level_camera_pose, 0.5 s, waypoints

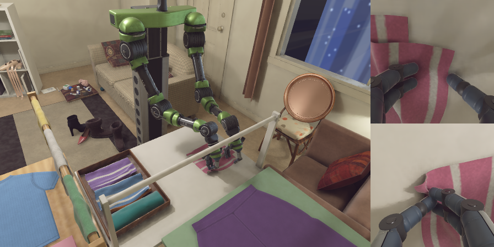R 195 970 908, -1 100 1, -54 -2 84, 0, tips 0 -2 146, 12 4 148, -12 5 147. L 325 985 998, -1 100 2, 61 3 -79, 39, tips 0 28 145, 12 -27 147, -12 -28 147. Base. Camera 1004, 3 59 80, 100 -5 0
R549742477499600501446498584000t500500500i500500500m500500500 L581746499499600502561503421039t500500500i500500500m500500500 B500500500

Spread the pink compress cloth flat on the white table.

Rt500509495i500492496m500493497 L581747499499600502561502421030t500496500i500505500m500505500
